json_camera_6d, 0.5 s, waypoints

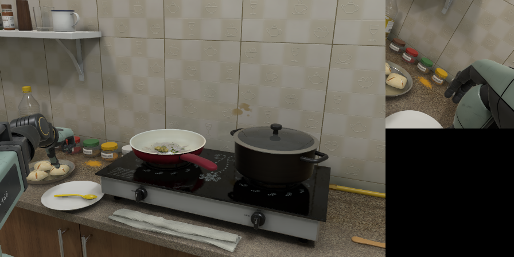R -400 85 1074, -3 76 65, 16 -64 75, 50, tips 15 14 124, 24 79 125, 6 79 125, -10 40 66. Camera 574, 1 -95 -30
{"arm": {"position": [-0.400, 0.085, 1.074], "rotation": [-0.986, -0.127, 0.107, 0.163, -0.635, 0.755], "gripper": 0.050, "thumb": [0.015, 0.014, 0.124], "index": [0.024, 0.079, 0.125], "middle": [0.006, 0.079, 0.125], "ring": [-0.010, 0.040, 0.066]}}

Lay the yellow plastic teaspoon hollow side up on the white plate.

{"arm": {"position": [-0.400, 0.081, 1.071], "rotation": [-0.985, -0.135, 0.103, 0.167, -0.646, 0.745], "gripper": 0.050, "thumb": [0.015, 0.014, 0.125], "index": [0.024, 0.079, 0.125], "middle": [0.006, 0.079, 0.125], "ring": [-0.010, 0.040, 0.065]}}
